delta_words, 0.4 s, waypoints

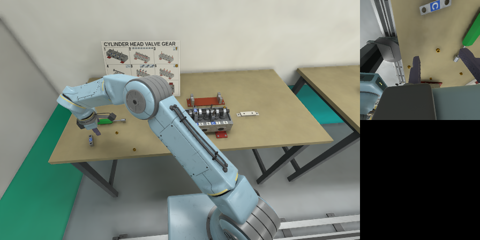R -367 564 405, 2 100 -1, -37 1 93, 71. Base. Camera 672, 0 76 64, 100 0 0

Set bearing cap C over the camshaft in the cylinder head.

R left 62 down 45 near 11 ccw 2
